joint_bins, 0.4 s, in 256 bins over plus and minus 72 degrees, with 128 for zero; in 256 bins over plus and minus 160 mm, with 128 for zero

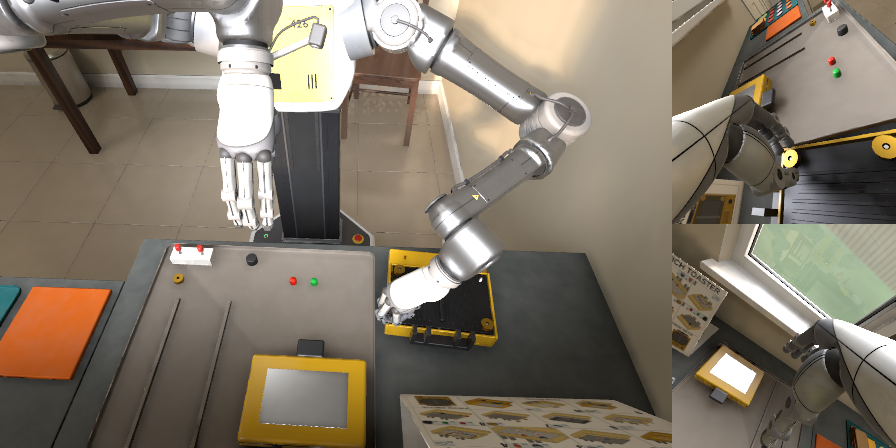R joints 106 40 -67 98 -104 94 -100, 561 38 443, 0 0 -100, 100 0 0, 104, tips 9 -10 133, 25 112 135, 7 113 135, -11 113 131. L joints 34 66 -47 116 83 -53 -26, 550 264 75, -1 2 -100, -33 94 2, 27, tips 15 -29 134, 26 -73 136, 7 -72 135, -11 -44 68. Torso joints 723. Base. Camera 949 151 836, -64 -3 -77, -4 100 0

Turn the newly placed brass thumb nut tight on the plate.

128 128 128 128 128 128 128 255 128 128 128 128 128 128 128 128 128 128 128 128 102 108 142 144 41 100 235 66 128 128 128 128 128 128 128 128 128 128 128 130 128 128 128 128
